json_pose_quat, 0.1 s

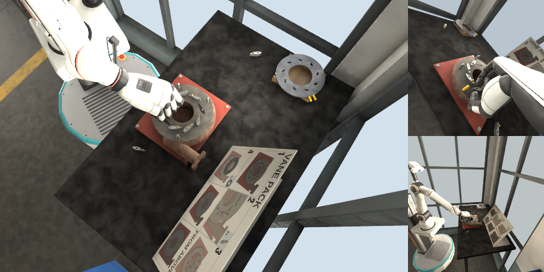R 547 153 47, 8 4 -100, 66 75 8, 10, tips 24 44 154, 25 87 157, 9 62 104, -14 57 91, -31 56 82. Base. Camera 940 62 881, -27 17 -95, 54 84 0
{"arm": {"position": [0.547, 0.153, 0.047], "rotation": [0.028, 0.355, 0.934, 0.034], "gripper": 0.010, "thumb": [0.024, 0.044, 0.154], "index": [0.025, 0.087, 0.157], "middle": [0.009, 0.062, 0.104], "ring": [-0.014, 0.057, 0.091], "little": [-0.031, 0.056, 0.082]}, "base": [0.000, 0.000, 0.000]}

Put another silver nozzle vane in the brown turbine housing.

{"arm": {"position": [0.547, 0.153, 0.048], "rotation": [0.028, 0.356, 0.934, 0.035], "gripper": 0.013, "thumb": [0.024, 0.040, 0.156], "index": [0.025, 0.088, 0.157], "middle": [0.009, 0.062, 0.105], "ring": [-0.014, 0.057, 0.093], "little": [-0.030, 0.056, 0.084]}}
